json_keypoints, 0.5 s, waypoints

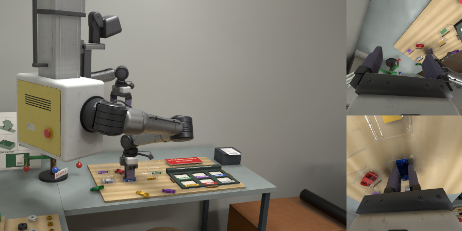R 423 31 798, 1 -1 -100, -50 -87 0, 21. L 585 272 1085, 0 0 -100, 0 -100 0, 94. Base. Camera -846 -1172 1493, 78 59 -22, 61 -79 7
{"right": {"points": [422.4, 31.4, 918.2, 433.1, 48.3, 798.1, 412.8, 13.2, 798.2]}, "left": {"points": [585.1, 271.8, 1205.3, 585.1, 214.8, 1085.3, 585.1, 328.8, 1085.3]}, "base": [0.0, 0.0, 0.000]}

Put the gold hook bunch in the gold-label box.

{"right": {"points": [421.0, 28.2, 942.7, 431.7, 44.8, 822.6, 410.5, 10.2, 822.8]}, "base": [0.0, 0.1, 0.000]}
